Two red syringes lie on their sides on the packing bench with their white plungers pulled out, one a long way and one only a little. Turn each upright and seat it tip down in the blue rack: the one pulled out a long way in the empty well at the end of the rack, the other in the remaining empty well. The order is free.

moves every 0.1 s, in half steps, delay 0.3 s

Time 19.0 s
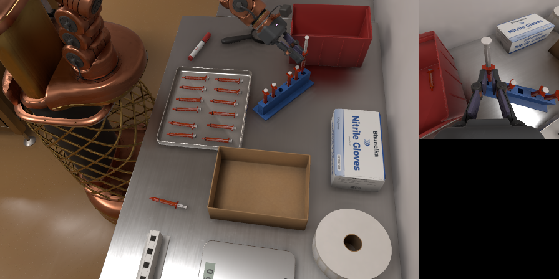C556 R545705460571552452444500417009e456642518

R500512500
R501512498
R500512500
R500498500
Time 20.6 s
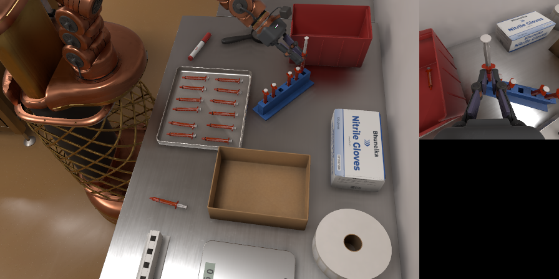C556 R545705459570553453444500417009e456642518

hold
R498502499
R500506500501500498500
R500510500
R500512500
R500510500
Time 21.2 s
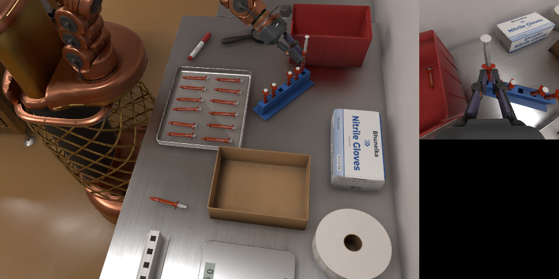C556 R545705460570553453444500417009e456641517

R500510500
R500512500
R500512500
R500512500
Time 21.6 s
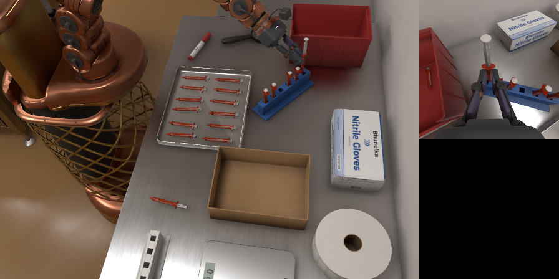C556 R545707460571553453444501417009e457643518

R500500500
hold
hold
hold
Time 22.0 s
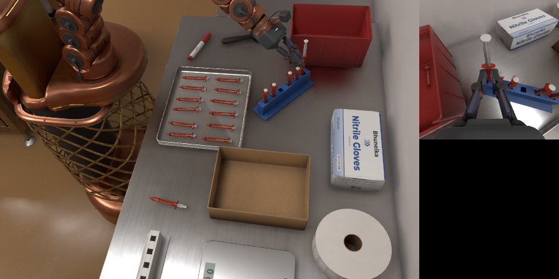C556 R545709460571552453444501417009e457645518

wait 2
R499494498
R499486498
R500484500
R499488502
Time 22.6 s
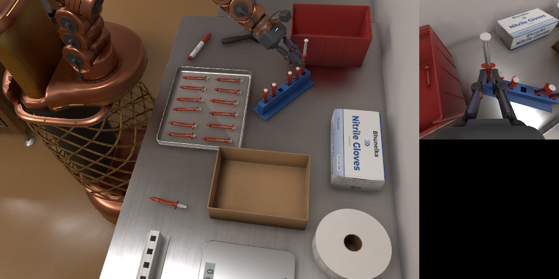C556 R545709460571553453444500417009e457644518

R500494500
hold
hold
hold
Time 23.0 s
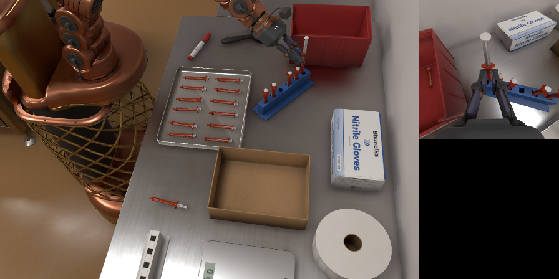C556 R545706460571553453444500417009e457642518

hold
R500504500499500498500
R501508498
R502510499
R501510498
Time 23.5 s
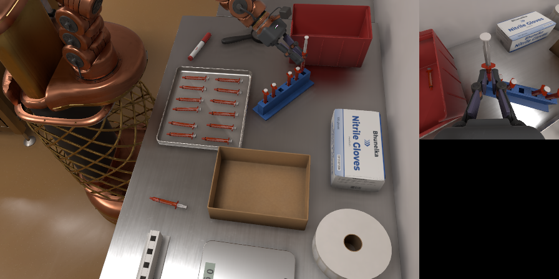C556 R545706460571553453444500417009e457642518

R500512500499500498500
R500512500
R500512500500500500500
R498510499
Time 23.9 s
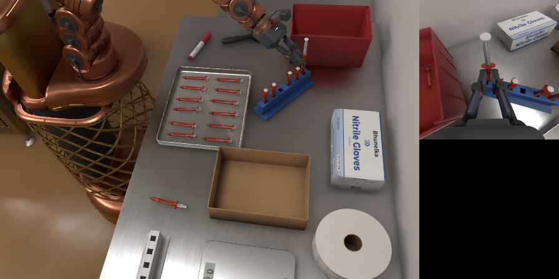C556 R545708459571551452444501417009e457644518

R500500500500500500500
hold
hold
hold
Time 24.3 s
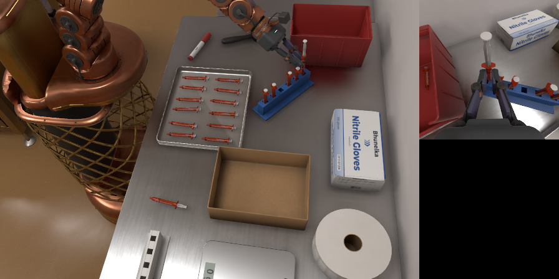C556 R545710459572550452444501417009e457647519

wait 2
R500496500501500502500
R501492502
R505488505501500504500
R506488508502500507500
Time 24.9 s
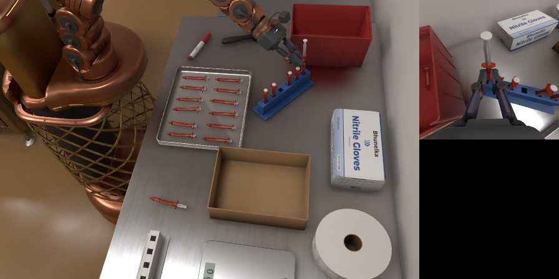C556 R545709459572551452444501417009e457646519

R509490507502500507500
R507496506
hold
hold
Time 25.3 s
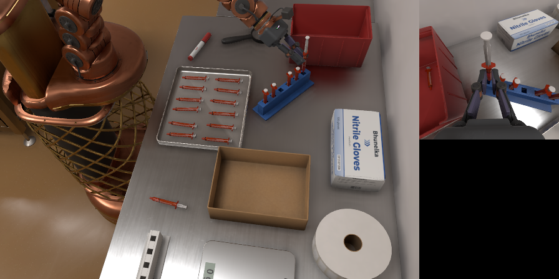C556 R546707460570553452444500417009e457644518

hold
R501504502
R501508502
R500510500
R500510500
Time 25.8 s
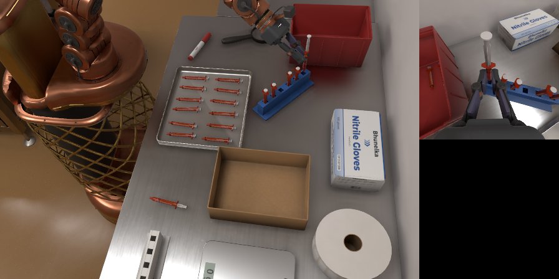C556 R547707461569555453444499417009e457643518

R500512500
R500512500
R500512500
R500510500
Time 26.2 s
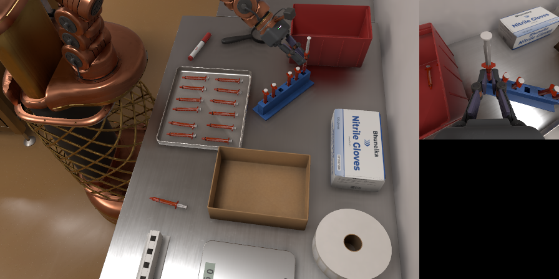C556 R547709461569555453444499417009e458645518

R500510500
R498510499
R500512500
R500500500
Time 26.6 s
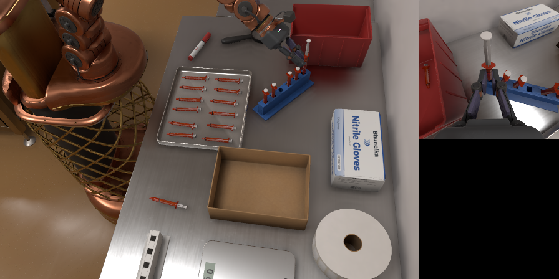C556 R547711462569555453444499417009e458647518

hold
hold
hold
hold
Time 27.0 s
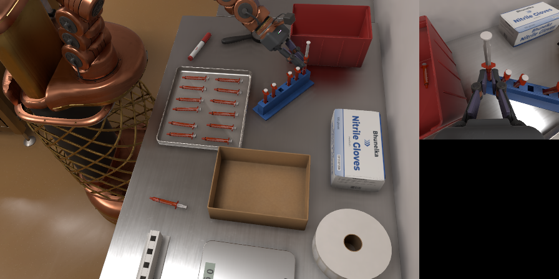C556 R547712462569555453444499417009e458648519

hold
hold
R500498500
R499496498
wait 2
R500502500
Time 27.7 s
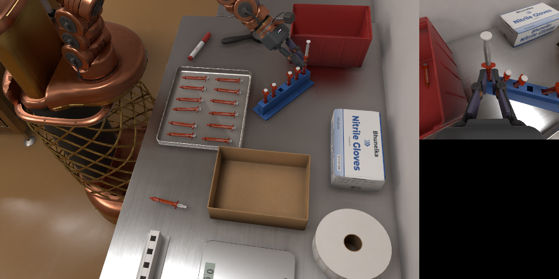C556 R547712462569555453444499417009e458648518

R500504500
R500508500
R500508500
R500510500
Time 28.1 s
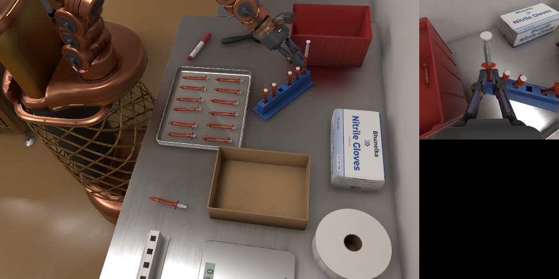C556 R547712461569555453444499417009e458647518

R500512500
R500512500
R500512500
R500512500
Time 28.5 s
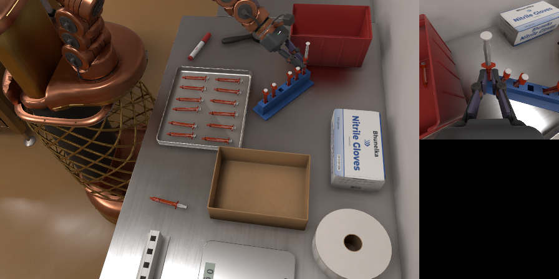C556 R547714461569555453444499417009e459649518

R500512500
R499508498
R499506498
R500504500
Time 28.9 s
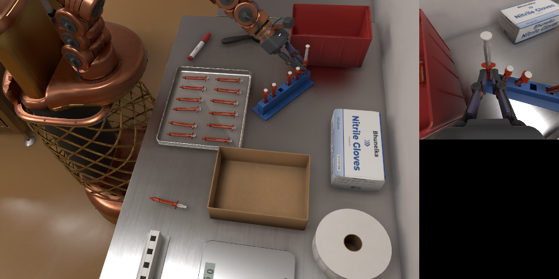C556 R547716461569555453444499417009e459651519

R501504502
hold
hold
hold
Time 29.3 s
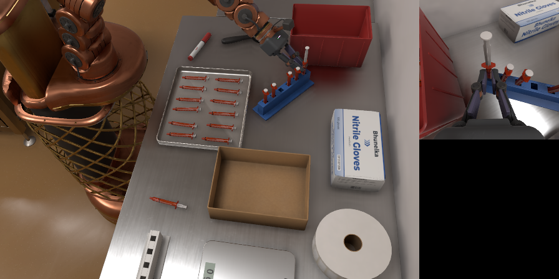C556 R547718461569555453444499417009e459652519

R501500498500500500510
hold
hold
hold
R495498503
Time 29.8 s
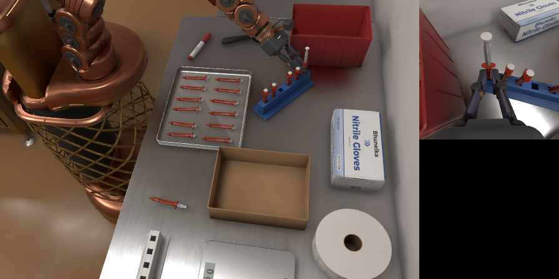C556 R547718461569555453444499417010e459652519

R490498508
R479492517
R466482526
R460476526
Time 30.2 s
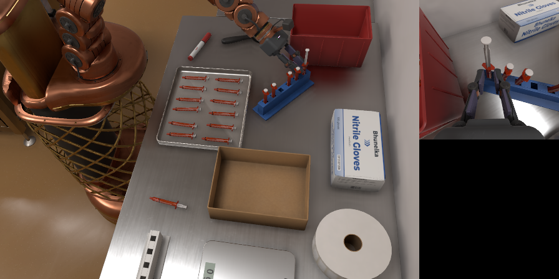C556 R546718461569555453444499417019e459652519

R465476522
R478482513
R490490506
R499496502
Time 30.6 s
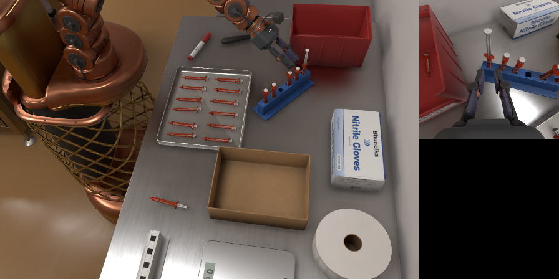C556 R539714466570555454445500417019e455647523

hold
hold
R490492499
R478482496
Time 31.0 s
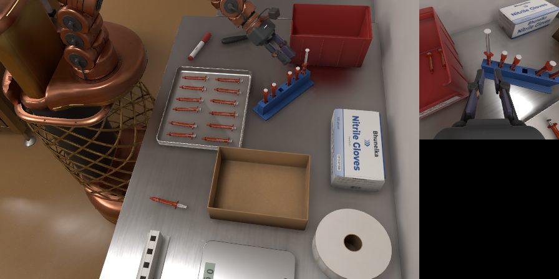C556 R537712468569555453444499417019e452644526

R460474479503500505500
R444472456503500511500
R429476433507500521500
R424478421509498527500
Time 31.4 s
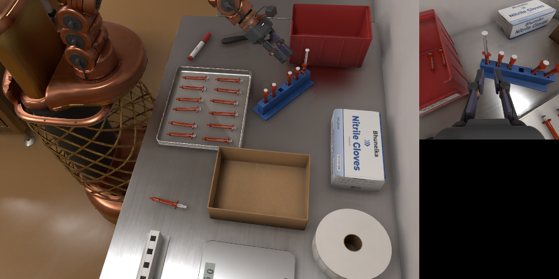C556 R534710467569555453444499417019e451642526

R420486407511498534500
R417490401513498537505
R420492397515498537500
R421494395515498537508e470456361
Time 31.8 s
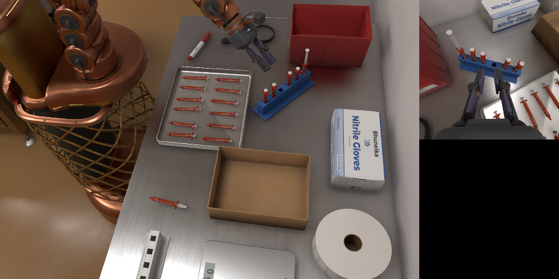C556 R519705453560568458446495416019e446624509

R423498394515496537500
R422502391514496539500
R424502392515496537500
R423504394517496538500
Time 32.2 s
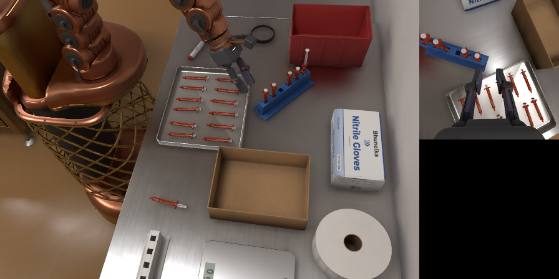C556 R503704432541585467450491414028e439611480

R424504392517496536500
R426508393517496536500
R426510393515494535500
R426514393517494538500
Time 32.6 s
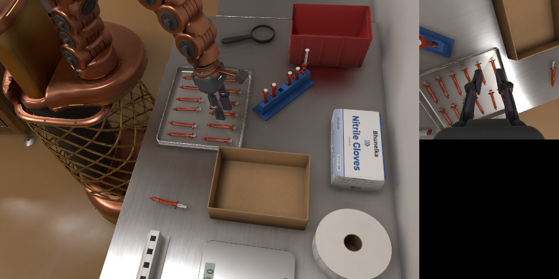C556 R489704413521595478456489411028e435609454

R429516397517496536500
R434518401516496533500
R436522408516494531500
R442524416515494529500
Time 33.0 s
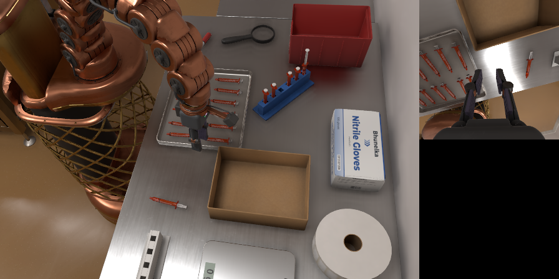C556 R472707388494600493463491407028e436616432

R448526424513496527500
R454532433512496524500
R462538444513496522500e526584437
R475536464510498517500
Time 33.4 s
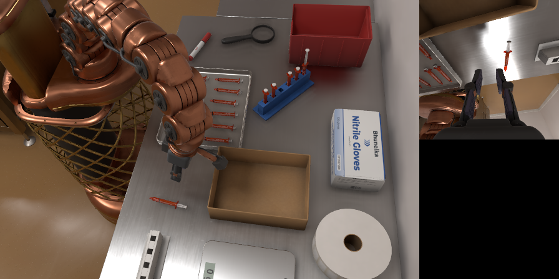C556 R459711370474596505468496405028e443629414

R486530484506498510500
R499514496501498504500
R496506499
hold
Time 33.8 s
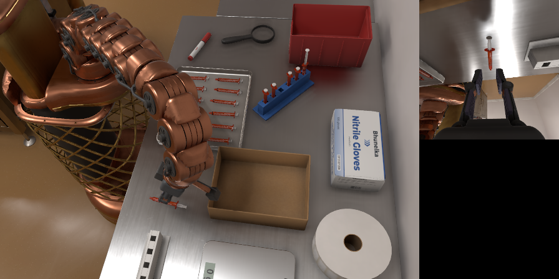C556 R452717360462592512469500405028e448646401

hold
hold
R502506501499500502500
R502516501501500504500
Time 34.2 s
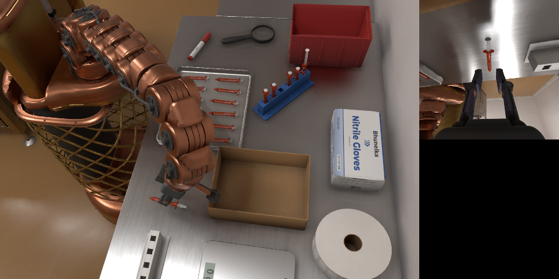C556 R452719360460591512470500405028e449648400

R500528500503500505500
R501536498502500507500
R500534500502500507500
R499530502502500507500
R498520499501500504500
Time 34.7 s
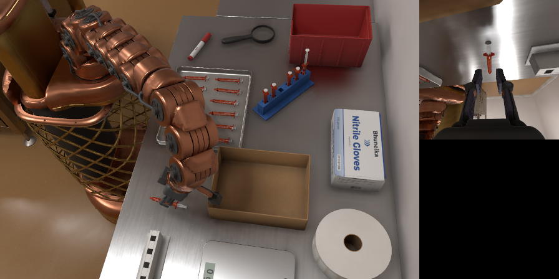C556 R452722360458590513470500405028e450651400

R501514498
R500506500
R500502500500500500479
R502500501
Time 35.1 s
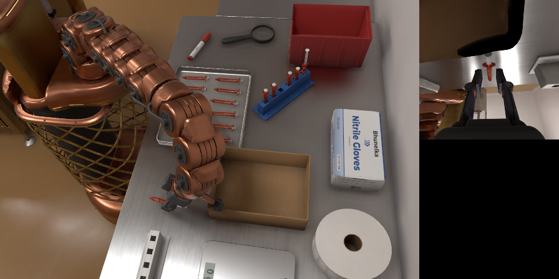C556 R452728360454588515470500405028e453658398

hold
hold
hold
hold
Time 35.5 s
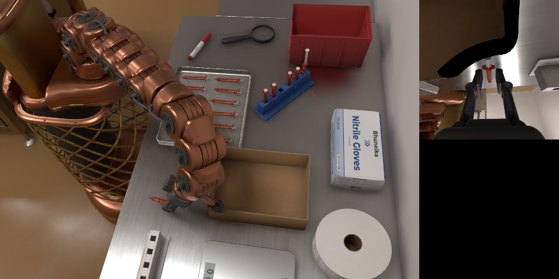C556 R452729359454587515470500405023e453659398

hold
hold
R499488502497502497500
R503474505494504492500
